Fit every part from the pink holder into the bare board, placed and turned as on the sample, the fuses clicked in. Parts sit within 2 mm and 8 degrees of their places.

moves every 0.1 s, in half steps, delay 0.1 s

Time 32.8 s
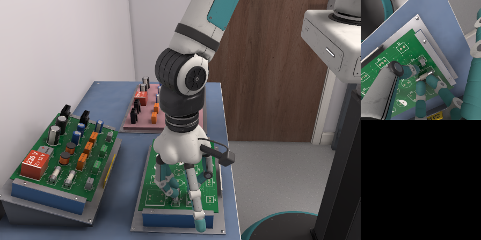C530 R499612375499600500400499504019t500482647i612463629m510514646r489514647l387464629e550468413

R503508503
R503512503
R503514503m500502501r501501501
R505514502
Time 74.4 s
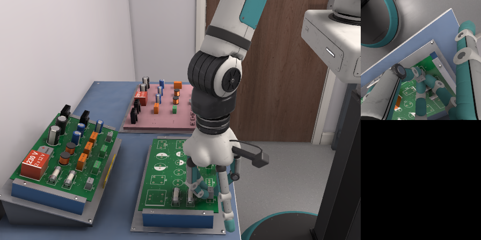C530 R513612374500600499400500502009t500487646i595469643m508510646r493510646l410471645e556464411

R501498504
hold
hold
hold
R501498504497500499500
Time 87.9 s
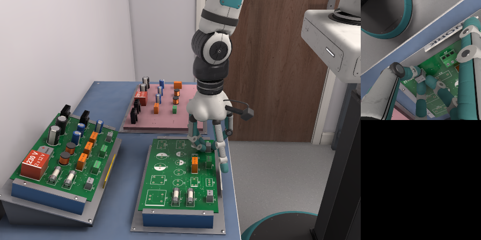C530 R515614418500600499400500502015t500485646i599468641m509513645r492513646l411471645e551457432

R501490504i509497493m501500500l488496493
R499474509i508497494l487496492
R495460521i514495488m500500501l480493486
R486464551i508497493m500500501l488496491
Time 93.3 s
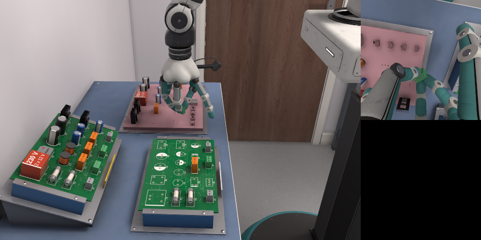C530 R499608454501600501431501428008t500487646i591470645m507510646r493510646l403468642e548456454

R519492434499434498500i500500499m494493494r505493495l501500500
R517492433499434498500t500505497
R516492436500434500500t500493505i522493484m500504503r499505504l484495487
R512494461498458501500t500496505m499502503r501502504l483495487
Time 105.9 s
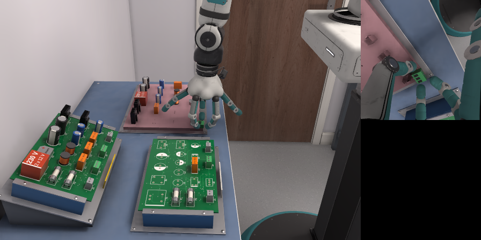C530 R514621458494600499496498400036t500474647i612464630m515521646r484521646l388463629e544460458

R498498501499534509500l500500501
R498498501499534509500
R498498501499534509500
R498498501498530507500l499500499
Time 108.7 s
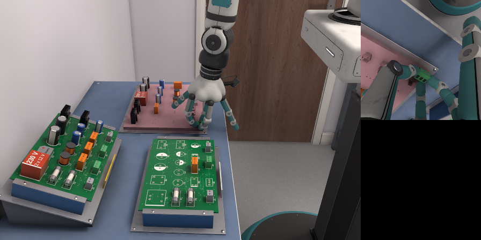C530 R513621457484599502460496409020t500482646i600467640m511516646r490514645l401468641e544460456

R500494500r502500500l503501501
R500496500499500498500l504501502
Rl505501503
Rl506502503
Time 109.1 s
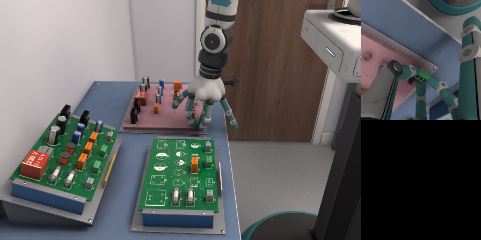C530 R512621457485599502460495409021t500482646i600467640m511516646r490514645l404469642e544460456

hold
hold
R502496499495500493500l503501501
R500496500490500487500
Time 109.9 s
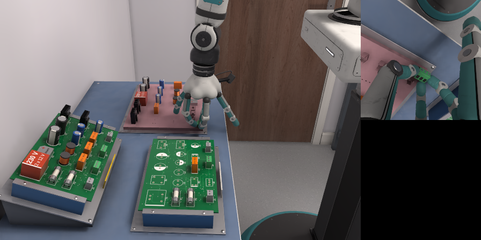C530 R512621457498600498459498409020t500482646i600467640m511516646r490514645l412471645e543460457

R496498501m496493496r501500500
R497496503502500499500
R499494503
R498494501
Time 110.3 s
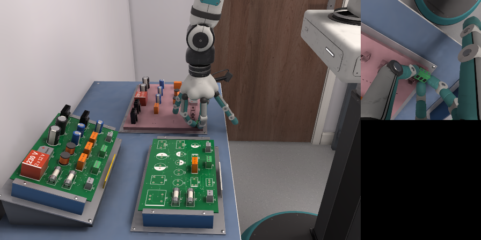C530 R511620457500600500458500409021t500482646i600467640m511516646r490515646l412471645e543461456

R498494501
R496492501
R496492501
R496492501t500506497r501497498
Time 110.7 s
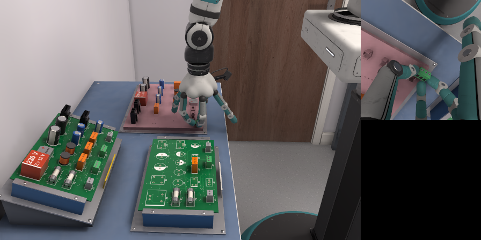C530 R510619457500600500458500409020t500482646i600467640m511516646r491515645l412471645e544460456

R496492501
R494494502
R494494502r501498499
R494494502
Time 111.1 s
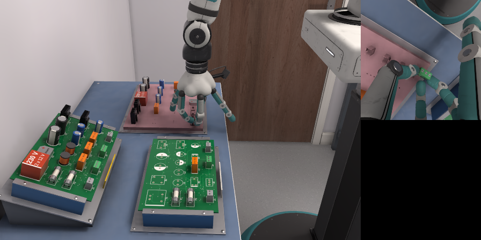C530 R509618457500600500458500409019t500482646i600467640m511516646r491512644l412471645e544460456

R494494502m496492496
R494496502t500507497
hold
hold
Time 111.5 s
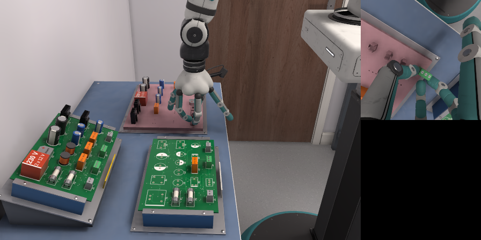C530 R508617457500600500458500409017t500482646i600467640m510516646r492511643l412471645e544459456

Rt500507496m496491495
Rr501499499
Rm496490495
R498498501
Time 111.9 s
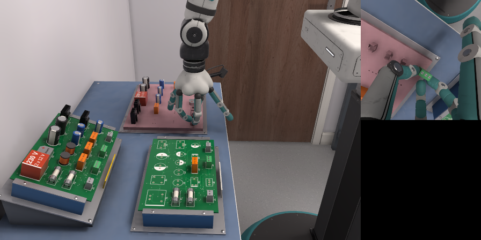C530 R508617457500600500458500409017t500483646i600467640m510516646r492511643l412471645e544459456

R496498501t500507496
R496498501
R496500501
hold
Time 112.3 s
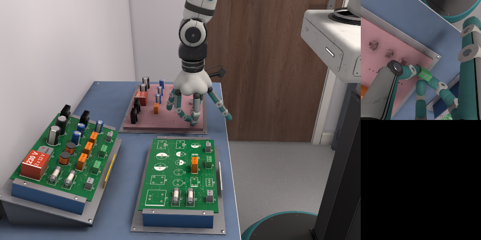C530 R507617457500600500458500409016t500483645i600467640m510516646r493510643l412471645e544460456

hold
R501498502
hold
hold
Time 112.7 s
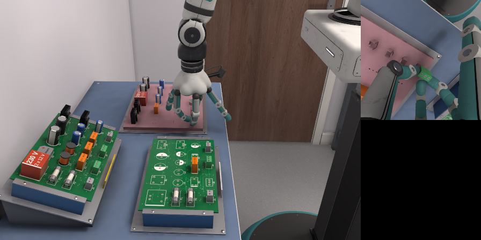C530 R506617457500600500458500409016t500483645i600467640m510516646r493510643l412471645e544460456

R503498503
R505496502
R504492500
R504488500
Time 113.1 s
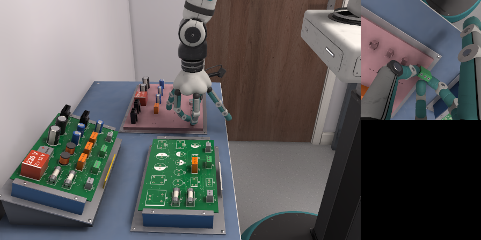C530 R507617457500600500458500409016t500483645i600467640m510516646r493510643l412471645e544459456

R506480498500504500500
R503474492500512500500
R503472481500524500500
R506474472498536501500
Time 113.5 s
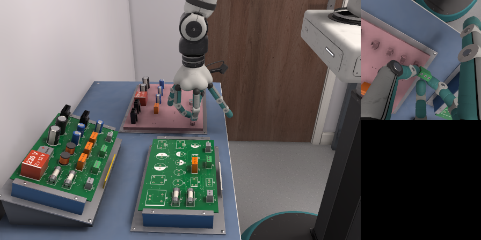C530 R507612455500600500450500414016t500483645i600467640m510516646r493510643l412471645e548456455

R508480465498546501500
R506486461498552501500
R508492460499552498500t500507497m497489495
R508494460499552498500
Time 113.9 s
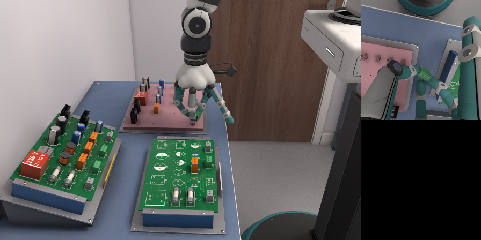C530 R508609448500600500425500434016t500483645i600467640m510516646r493510643l412471645e550454452

R507494458498554501500
R508492460498554501500
R508492460498554501500
R507494458498554501500
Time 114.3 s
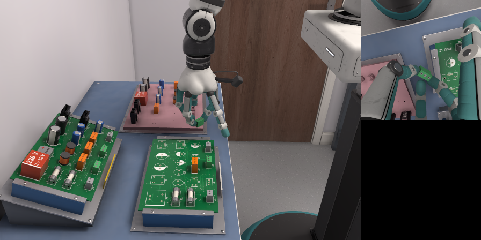C530 R510608437500600499404500474017t500482646i600467640m511515646r493510643l412471645e552453445

R507494458498554501500
R508494460498554501500
R508494460498554501500
R508494460498554501500
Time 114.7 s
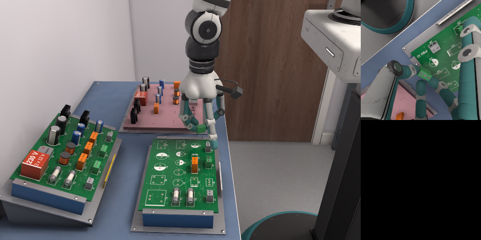C530 R511607429499600499400499509017t500482646i600467640m511515646r493510643l412471645e554452441

R507494458498554501500
R507494458500554500500
R507494458501554502500
R508494460499552503500
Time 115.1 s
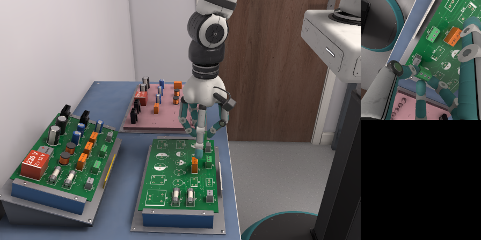C530 R512606418498600500415498553017t500482646i600467640m511515646r493510643l412471645e556452435

R508494460498552501500
R508494460498554501500
R508494460498554501500
R507492458498554501500
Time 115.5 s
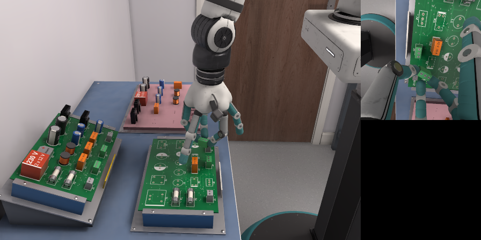C530 R513605410497600500438498579017t500482646i600467640m511515646r493510643l412471645e557452431

R507492458500554500500
R508494460500554500500
R508496460500554500500
R507496458500554500500
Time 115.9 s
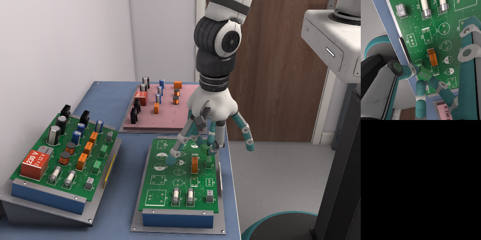C530 R515604400497600502480497598017t500482646i600467640m511515646r493510643l412471645e560453425

R508498460501554502500m495490495
R508500460499554503500
R508512460498550501500
R506526465500546500500
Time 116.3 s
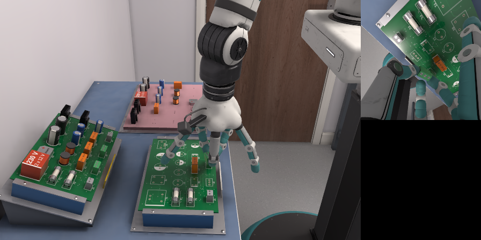C530 R516605392497600503515497599017t500482646i600467640m511515646r493510643l412471645e560454421

R505534479500532500500
R505534490500516500500
R504522499
hold
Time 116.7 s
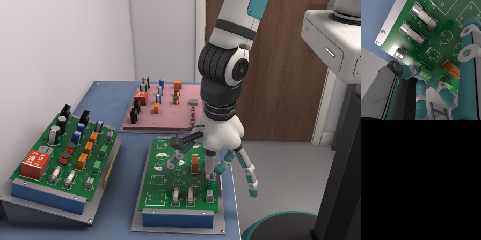C530 R517612387499600504534496594017t500482646i600467640m510515646r493510643l412471645e557460415

hold
hold
R501500502500502504500
R503500501502506510500
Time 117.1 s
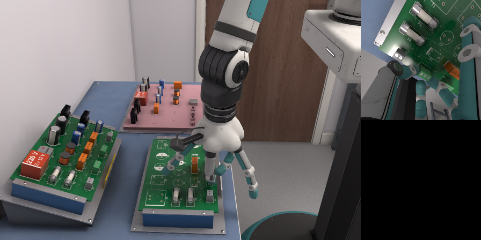C530 R516613388497600504535497594017t500482646i600467640m510515646r493510643l412471645e557460415

R503500503504506511500
R503500501504504509500
hold
R503498501501502502500
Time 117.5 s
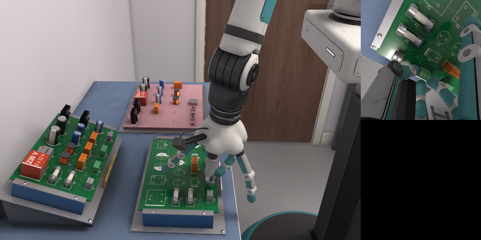C530 R517613387491599507538497592017t500482646i600467640m510515646r493510643l412471645e558460414

hold
hold
R501498504
R501500504
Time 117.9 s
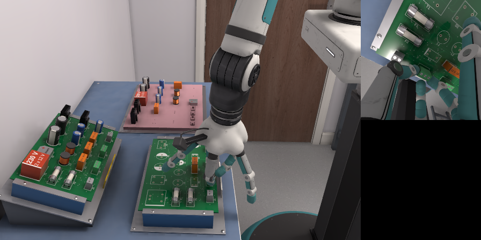C530 R516613388491599507539497592017t500482646i600467640m510515646r493510643l412471645e559460413

R503502503
R503502501
R503502501
hold
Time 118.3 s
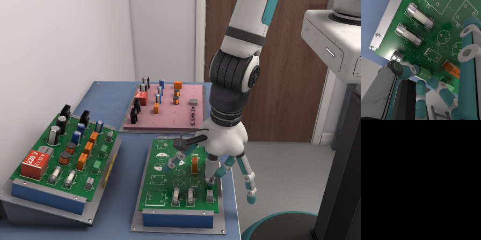C530 R517614388491599507539497592017t500482646i600467640m510516646r493510643l412471645e558460413

R501500502
R501498502
hold
hold
R503500501
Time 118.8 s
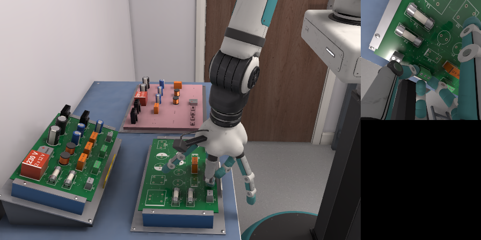C530 R516614388491599507539497592017t500482646i600467640m510516646r493510643l412471645e558461413

R503502501
R503502501
R501502502t500506497m497492496
Rt500502499m499497499
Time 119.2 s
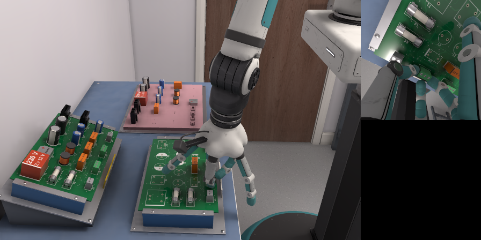C530 R517615388491599507539497592017t500482646i600467640m510516646r493510643l412471645e558461413

Rt500499500m500501500
Rr499501500
Rt500499500m501501500
Rr499502501
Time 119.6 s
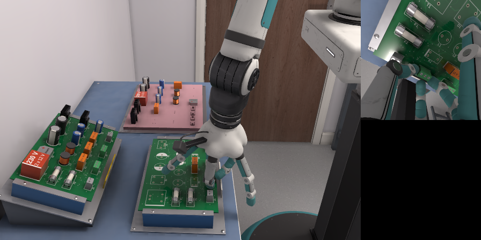C530 R516615388491599507539497592019t500480646i600467640m511517646r492511642l412471645e558461413

Rt500498500m502502500r498503501
Rr499502500
Ri501500499m501501500r499501500l498499499
Rt500498500i507498495m501500500r498503502l488496494
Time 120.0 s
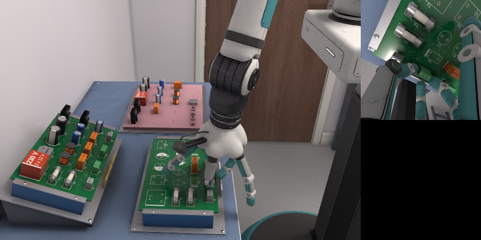C530 R516615388491599507539497592023t500479646i600467640m512519646r491513643l411471645e558461413

Ri510497492m501500500r497504503l484495491
Rr496505503
Ri507498494l488496491
Ri505498495l490497492
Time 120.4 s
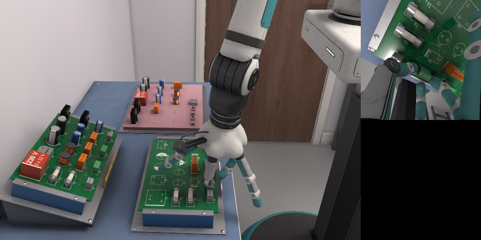C530 R516615388491599507539497592029t500477646i609465633m513519646r487517646l395466636e558461413

hold
R503496501
Rl498499498
R503494501
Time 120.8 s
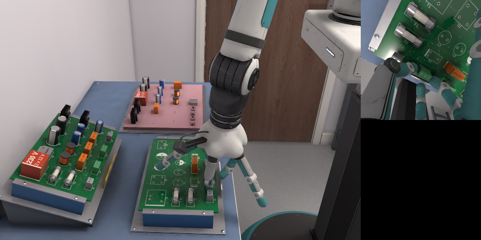C530 R516615388491599507539497592029t500477646i612463629m513519646r487518646l388464630e558461413

R501494504
R501494504r499501500
hold
hold
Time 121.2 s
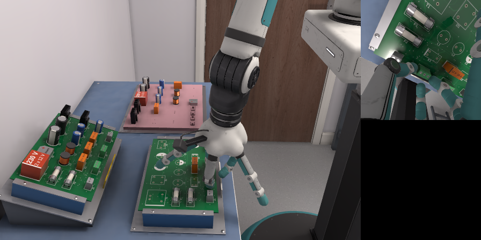C530 R516614388491599507539497592030t500477646i612463629m513519646r486519646l387463629e558461413

hold
R503494501
R503486501
R501466504
R499452513t500501500m500499500
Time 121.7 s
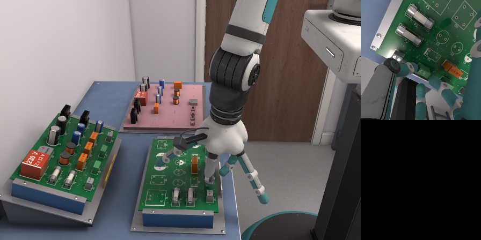C530 R516611388491599507539497592030t500477646i612463629m513519646r486519646l387463629e560458415

R490450545499498498500r501499500
R479460579499496498500t500503499i499501501m499498499r501498499l501500501
R472478599499496498500t500501500i501500500m499500500r500500501l500500499
R471496606499496498500t500502500m499498500r502498500
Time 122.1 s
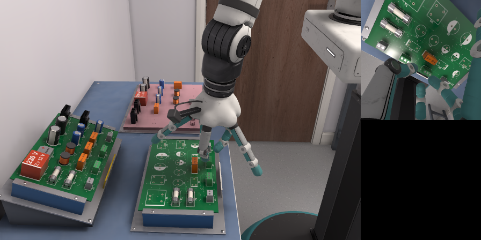C530 R512603402492600506537498593027t500479646i612464629m513517646r487518646l387463629e561452425

R470506609499496498500t500502499i500500501m499498499r501499499l501500500
R470508609499496498500t500501500i499500500m500500501r501499500l498500498
R472508608499496498500m499500500l497499497
R472508608499496498500t500503499i499500501m498498499r502497499l497499498
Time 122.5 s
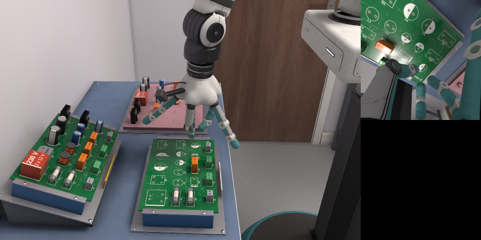C530 R505604425494600504534498594025t500480646i610464632m512517646r487517646l391465633e555452438

R470508611499496498500t500500501i503499497m500499500r500500501l496499496
R470508611499496498500t500501500m500499500r501499500
R472508608499496498500t500504499i501500499m498497499r502497499l501500500
R471508606499494498500t500499500i503499497m500500501r500499500l499499499
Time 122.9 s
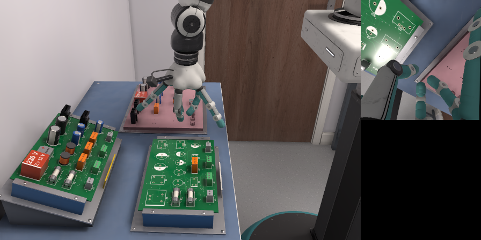C530 R499606446495600503531499595023t500481646i610464632m512516646r488516646l388464630e551454448

R470508609
R470508609499496498500m501502501r499501501
R472508608499496498500
R472508608499496498500i503499497
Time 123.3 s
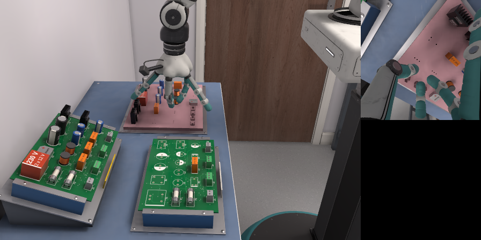C530 R492609469497600501528500596023t500480646i611464631m512516647r488515646l387463629e546458461

R472508608499496498500
R472508608501496497500
R471508606502496499500
R471506602500496500500
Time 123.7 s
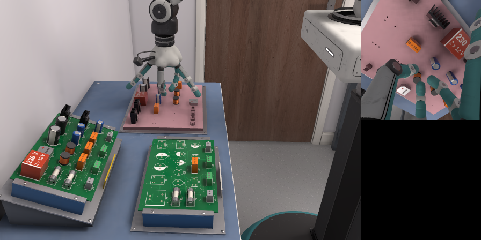C530 R485611493499600500525500597024t500480646i612464630m512516647r488516647l387463629e543464474

R477506584499496498500
R484504564
R492502533
R497498510
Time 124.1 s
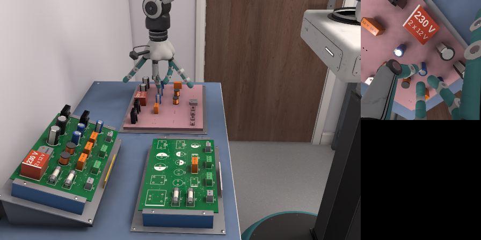C530 R480612510500600499522500597024t500480646i612464630m512516647r488516647l387463629e541471484

R502498499
hold
hold
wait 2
R501498497
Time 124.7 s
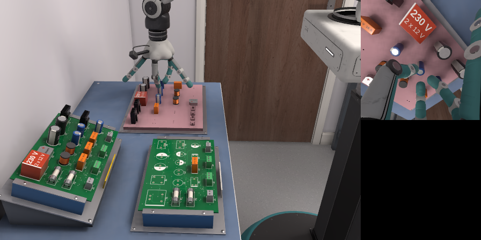C530 R480612510500600500522500597024t500480646i612464630m512516647r488516647l387463629e541471484

hold
hold
hold
R504508499
R504520499
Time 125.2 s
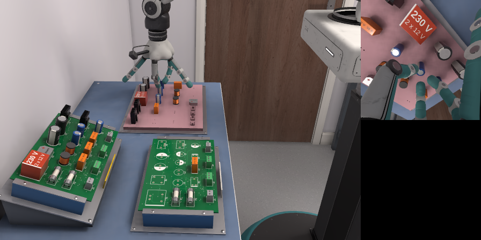C530 R480612510500600500522500597024t500480646i612464630m512516647r488516647l387463629e540472484

R502524499
R503518501
R503510501
hold
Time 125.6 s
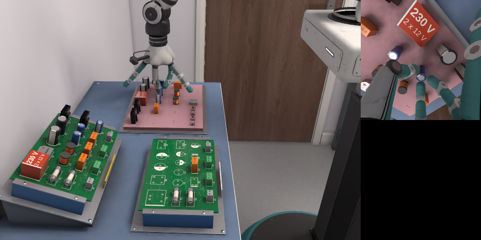C530 R481617510500600500522500597024t500480646i612464630m512516647r488516647l387463629e539475485

hold
Rt500501500i501500499m499498500r501499500
Rt500504500m497496500r503496500
Rm497496500
Rt500504500m497496500r503496500
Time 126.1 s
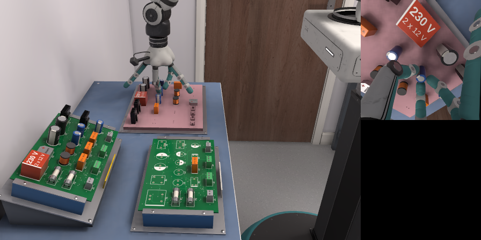C530 R481617510500600500523500597017t500483646i611464631m510514647r490513647l387463629e539475485

Rt500504500m497495500r504496500
Rt500499500m500499500r504496500
Rt500505497m497496497r503496497l501501501
Rt500510494i499500501m494492494r505493494l505502505
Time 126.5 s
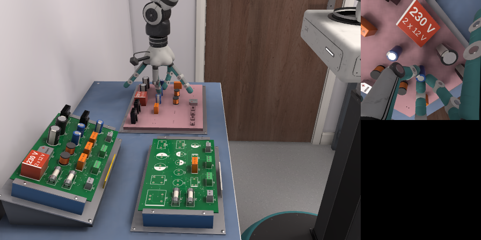C530 R481617510500600500523500597014t500483647i611464631m509512647r492511648l388463629e539474485

Rt500513492i495501504m492491493r505492493l506502505
Rt500510494i493502506m494493495r504494495l506502505
Rt500509495i493502506l506502505
Ri494502505r505494496l506502505
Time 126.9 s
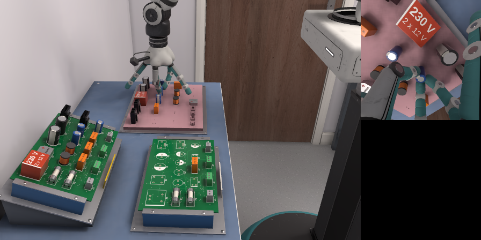C530 R481617510500600500523500597013t500485646i605466636m508512647r491511646l394466635e539475485

Rl506502504
R502494499t500510495m495492495r506493495l506502504
R502480499i498501501l505502503
R502462495l506502504
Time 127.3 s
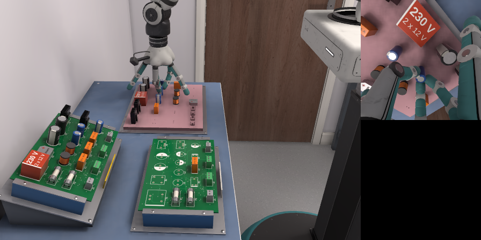C530 R481616509500600500523500597013t500485646i599467640m508512647r492511646l401468640e539473484

R511450472r506492495l506502503
R519448445t500511494m494491494
R525462421l503501501
R531480408l504501502
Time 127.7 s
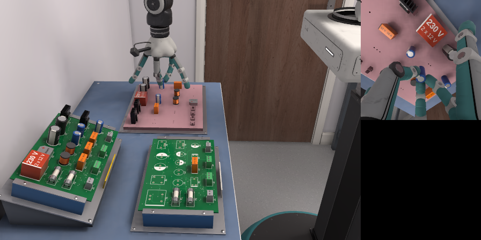C530 R484606499500600500523500597012t500485646i595469643m508511646r492511646l407470643e544464477

R533492403t500512494
R533498403t500512493
R531500404m494490493r507491494
R531500404t500512493
